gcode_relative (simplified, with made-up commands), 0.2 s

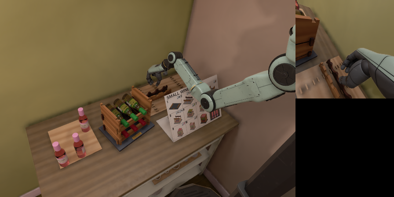R 709 203 160, -2 -5 -100, 74 67 -5, 22, tips 19 35 149, 31 77 150, 8 76 150, -14 49 79. Base. Camera -248 585 1012, 67 -24 -70, -29 -96 6

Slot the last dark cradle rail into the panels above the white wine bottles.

G91 G1 X16.8 Y-13.3 Z-17.1 A-0.7 B1.5 C-8.1 S22.4
